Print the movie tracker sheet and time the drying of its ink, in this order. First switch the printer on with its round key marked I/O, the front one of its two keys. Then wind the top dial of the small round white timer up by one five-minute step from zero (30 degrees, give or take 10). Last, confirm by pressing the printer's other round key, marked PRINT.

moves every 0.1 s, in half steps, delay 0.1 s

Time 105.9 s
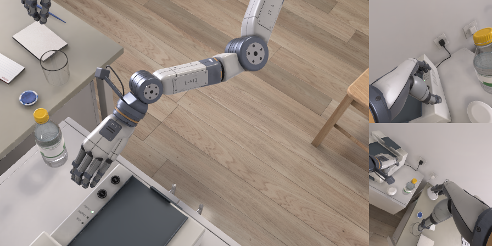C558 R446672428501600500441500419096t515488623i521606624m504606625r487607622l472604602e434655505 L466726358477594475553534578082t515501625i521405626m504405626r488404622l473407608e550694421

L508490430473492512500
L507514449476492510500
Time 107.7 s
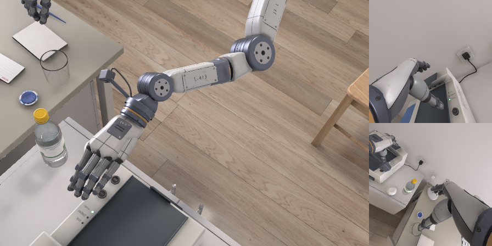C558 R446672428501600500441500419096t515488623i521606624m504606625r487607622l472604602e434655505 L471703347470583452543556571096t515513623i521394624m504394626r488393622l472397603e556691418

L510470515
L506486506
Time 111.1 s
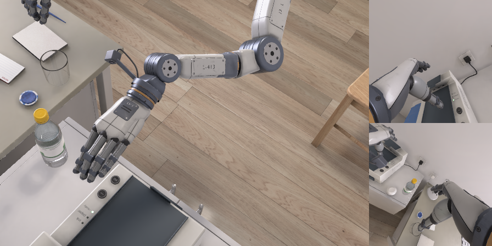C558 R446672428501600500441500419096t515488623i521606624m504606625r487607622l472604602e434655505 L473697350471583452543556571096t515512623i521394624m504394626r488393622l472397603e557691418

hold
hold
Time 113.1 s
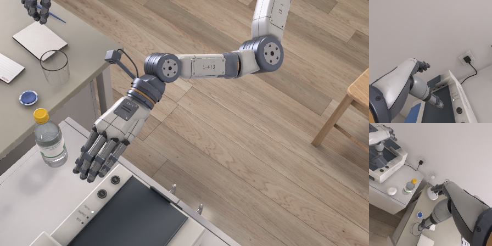C558 R446672428501600500441500419096t515488623i521606624m504606625r487607622l472604602e434655505 L473697350471583452543556571096t515512623i521394624m504394626r488393622l472397603e557691418

hold
hold
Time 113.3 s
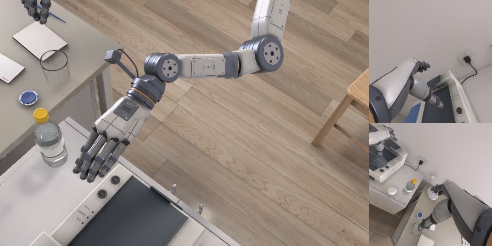C558 R446672428501600500441500419096t515488623i521606624m504606625r487607622l472604602e434655505 L473697350471583452543556571096t515512623i521394624m504394626r488393622l472397603e557691418

hold
hold
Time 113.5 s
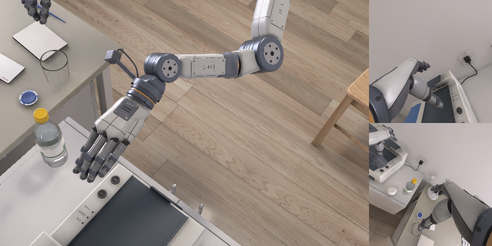C558 R446672428501600500441500419096t515488623i521606624m504606625r487607622l472604602e434655505 L473697350471583452543556571096t515512623i521394624m504394626r488393622l472397603e557691418

hold
hold
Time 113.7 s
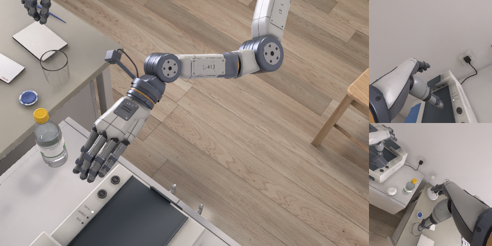C558 R446672428501600500441500419096t515488623i521606624m504606625r487607622l472604602e434655505 L473697350471583452543556571096t515512623i521394624m504394626r488393622l472397603e557691418

hold
hold
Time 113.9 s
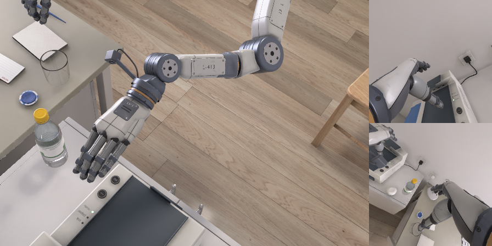C558 R446672428501600500441500419096t515488623i521606624m504606625r487607622l472604602e434655505 L473697350471583452543556571096t515512623i521394624m504394626r488393622l472397603e557691418

hold
hold
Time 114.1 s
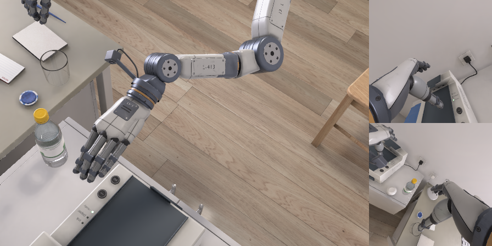C558 R446672428501600500441500419096t515488623i521606624m504606625r487607622l472604602e434655505 L473697350471583452543556571096t515512623i521394624m504394626r488393622l472397603e557691418

hold
hold
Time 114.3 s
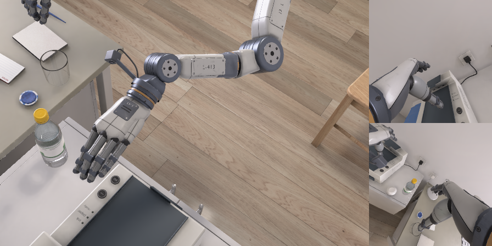C558 R446672428501600500441500419096t515488623i521606624m504606625r487607622l472604602e434655505 L473697350471583452543556571096t515512623i521394624m504394626r488393622l472397603e557691418

hold
hold
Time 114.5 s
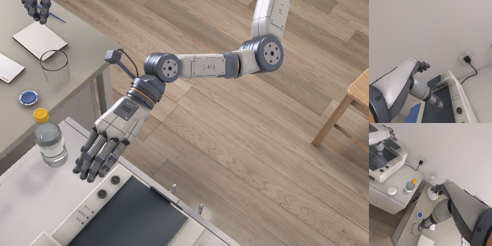C558 R446672428501600500441500419096t515488623i521606624m504606625r487607622l472604602e434655505 L473697350471583452543556571096t515512623i521394624m504394626r488393622l472397603e557691418

hold
hold
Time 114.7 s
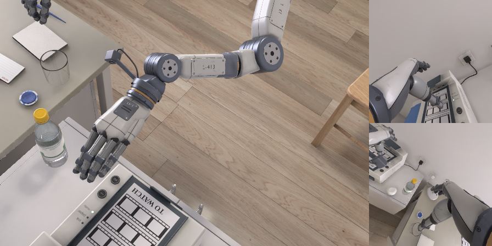C558 R446672428501600500441500419096t515488623i521606624m504606625r487607622l472604602e434655505 L473697350471583452543556571096t515512623i521394624m504394626r488393622l472397603e557691418

hold
hold
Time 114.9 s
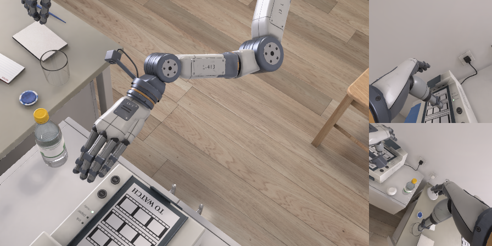C558 R446672428501600500441500419096t515488623i521606624m504606625r487607622l472604602e434655505 L473697350471583452543556571096t515512623i521394624m504394626r488393622l472397603e557691418

hold
hold
